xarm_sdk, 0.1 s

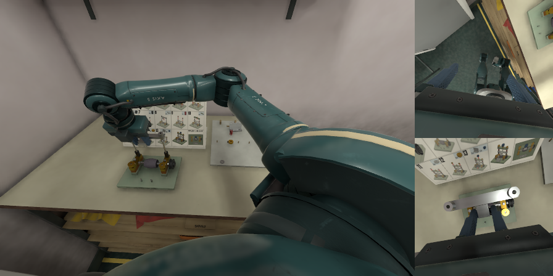R 517 -131 1008, 25 -23 -94, -70 -71 -1, 31. L 305 177 1164, 0 0 -100, 0 -100 0, 110. Base. Head -42 40. Camera 93 -57 1330, 57 -51 -64, -67 -74 0
right.set_servo_cartesian([517.0, -131.3, 1007.5, -179.6, -19.9, -44.6])
right.set_gripper_position(243)
left.set_servo_cartesian([305.3, 177.3, 1164.4, 179.9, 0.0, 0.1])
left.set_gripper_position(850)
base.move(0.0, 0.0, 0.0)
head.move(-42.1, 39.9)

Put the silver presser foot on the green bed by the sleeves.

right.set_servo_cartesian([516.9, -131.3, 1001.5, -179.4, -20.2, -44.6])
right.set_gripper_position(2)
left.set_servo_cartesian([305.0, 177.3, 1164.5, 179.9, 0.0, 0.1])
base.move(-0.1, -0.1, 0.0)
head.move(-42.0, 40.0)
